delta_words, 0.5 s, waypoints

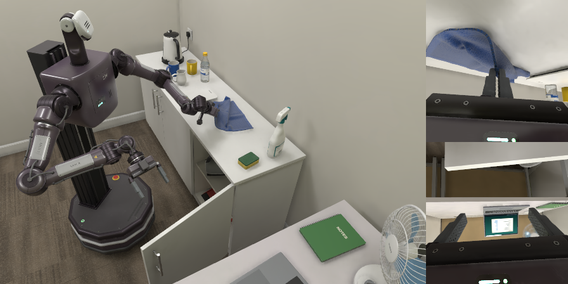R -214 926 819, 56 57 -60, 73 0 68, 110. L 36 995 1450, 40 70 59, -83 0 56, 4. Camera 1802, 2 64 77, 100 -2 0

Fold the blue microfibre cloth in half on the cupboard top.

R right 0 L right 107 up 12 near 18 tipaway 1 cw 10 tipright 1 close 2
